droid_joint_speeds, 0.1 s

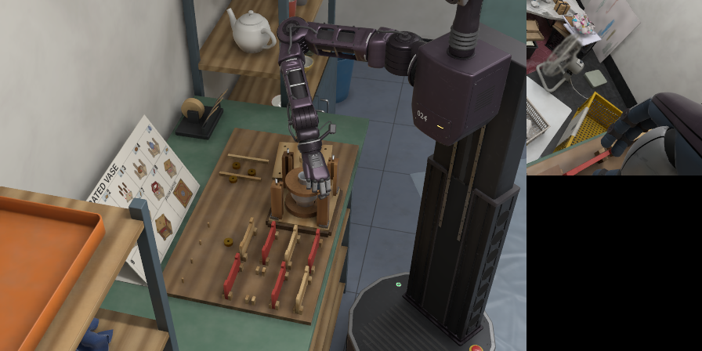R joints 88 68 -118 127 78 -32 -11, 362 -147 208, -1 -1 -100, 35 94 -2, 20, tips 12 23 105, 20 56 105, 6 56 105, -9 34 56, -18 33 50. Torso joints 825. Base. Camera 1246 858 1468, -42 -61 -67, -80 60 -4

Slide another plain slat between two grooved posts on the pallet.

[-1.05, -0.42, 1.06, 0.02, -1.84, -0.89, 2.67, 0.75, 0.000, 0.000, 0.000, 0.000, 0.000, 0.000, 0.000, 0.000, 0.000, 0.000, 0.000, 0.000, 0.000, 0.000, 0.000, 0.003, 0.000, 0.000, 0.00]
